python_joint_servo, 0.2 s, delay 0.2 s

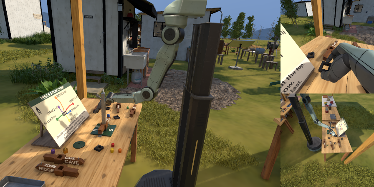R joints 31 13 66 -34 -35 93, 613 -363 68, 57 -5 -82, -3 -100 3, 24, tips 20 25 148, 20 83 150, 8 53 78, -13 50 69. Torso joints 760. Base. Camera 326 1083 740, -6 -94 -33, -100 5 5
arm.servo_j([0.533, 0.220, 1.148, -0.599, -0.618, 1.629])
arm.gripper.move(0.024)
arm.move_thumb(0.020, 0.025, 0.148)
arm.move_index(0.020, 0.083, 0.150)
arm.move_middle(0.008, 0.053, 0.078)
arm.move_ring(-0.013, 0.050, 0.069)
torso.move(0.760)
base.move(0.000, 0.000, 0.000)

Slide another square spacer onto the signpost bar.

arm.servo_j([0.494, 0.067, 1.539, -0.501, -0.846, 1.504])
arm.gripper.move(0.010)
arm.move_thumb(0.021, 0.035, 0.147)
arm.move_index(0.021, 0.073, 0.148)
arm.move_middle(0.008, 0.054, 0.077)
arm.move_ring(-0.013, 0.051, 0.068)
